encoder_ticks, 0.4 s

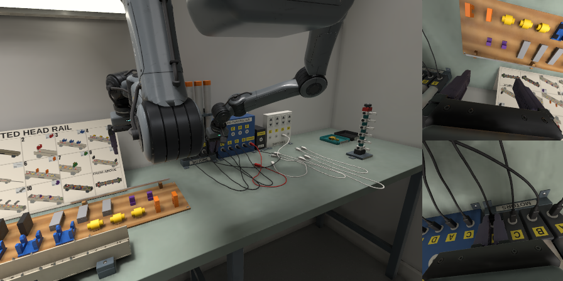R joints 24 24 -64 86 -19 -62 83, 471 -80 73, 44 0 -90, 0 100 0, 12. L joints -26 1 0 132 34 -91 -33, 315 290 203, 25 0 -97, 0 100 0, 94. Torso joints 618. Base. Camera -412 326 428, 87 -39 -31, -42 -91 -5
2323,2321,1320,3030,1832,1337,2996,12,1750,2054,2048,3544,2430,1012,1672,94,618,0,0,2048

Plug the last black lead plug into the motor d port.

2316,2325,1329,3045,1822,1328,2999,27,1749,2054,2048,3544,2431,1012,1672,94,618,0,0,2048
